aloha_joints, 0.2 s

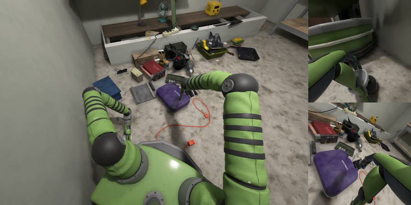R joints -26 67 -2 82 92 -29 -82, 717 79 348, 0 0 -100, 100 0 0, 118, tips 15 -28 141, 23 110 144, 6 110 144. L joints 59 80 15 91 135 -63 55, 235 407 61, -43 5 -90, 60 76 -25, 79, tips 15 15 142, 23 -77 144, 6 -82 144. Torso joints 27. Camera 38 32 1129, 52 24 -82, 42 -91 0
[1.025, 1.400, 0.262, 1.591, 2.354, -1.107, 0.964, 0.67, 0.015, 0.015, 0.142, 0.023, -0.077, 0.144, 0.006, -0.082, 0.144, -0.454, 1.171, -0.035, 1.438, 1.613, -0.500, -1.423, 1.00, 0.015, -0.028, 0.141, 0.023, 0.110, 0.144, 0.006, 0.110, 0.144, 0.027]

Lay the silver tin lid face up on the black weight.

[1.057, 1.365, 0.267, 1.661, 2.272, -1.079, 0.821, 0.55, 0.015, 0.002, 0.146, 0.023, -0.069, 0.143, 0.006, -0.073, 0.142, -0.454, 1.171, -0.036, 1.438, 1.613, -0.500, -1.422, 1.00, 0.015, -0.028, 0.141, 0.023, 0.110, 0.144, 0.006, 0.110, 0.144, 0.027]
